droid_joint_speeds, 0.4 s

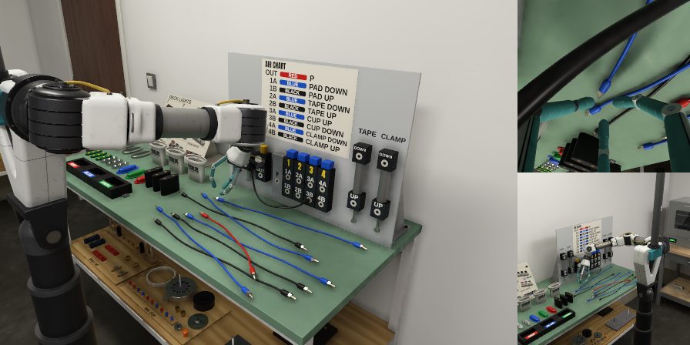R joints 81 19 -98 73 111 -61 -140, 623 64 61, -14 47 -87, -99 -13 9, 30, tips 0 -21 200, 18 11 200, -19 11 200. Torso joints 495. Base. Camera -223 -933 668, 67 63 -38, 69 -72 1

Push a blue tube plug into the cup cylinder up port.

[-0.07, -0.06, 0.03, -0.13, 0.01, -0.04, -0.15, 0.83, 0.000, 0.000, 0.000, 0.000, 0.000, 0.000, 0.000, 0.000, 0.000, 0.000, 0.000, 0.000, 0.000]
